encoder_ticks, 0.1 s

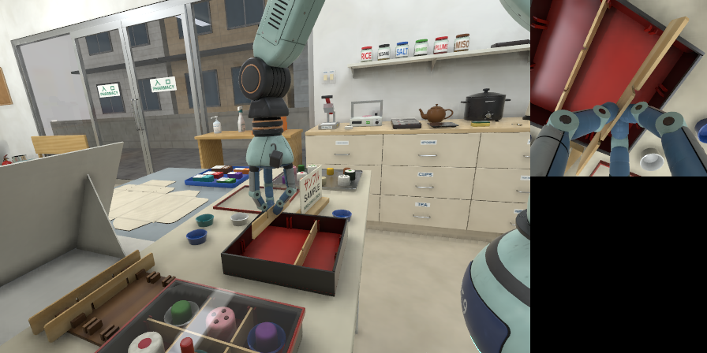R joints 14 23 117 8 35 -20, 404 -91 102, -2 6 -100, 100 -1 -2, 0, tips 0 -9 146, 5 4 145, -5 4 146. Torso joints 290. Base. Camera 206 392 320, 38 -88 -27, -92 -38 -7
2208,2314,3376,2142,2449,1819,0,0,-9,146,5,4,145,-5,4,146,290,0,0,2048

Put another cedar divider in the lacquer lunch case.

2205,2323,3372,2135,2447,1822,26,0,15,131,-20,-12,122,22,-13,121,290,0,0,2048
